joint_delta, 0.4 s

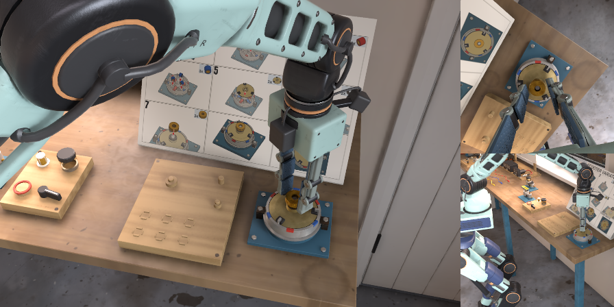R joints 46 45 36 89 -30 56 -159, 542 -208 848, 0 0 -100, -38 -92 0, 37. Torso joints 287. Camera 86 -389 1415, 59 40 -71, 55 -84 -1

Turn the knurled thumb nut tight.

R507504512500490503448499
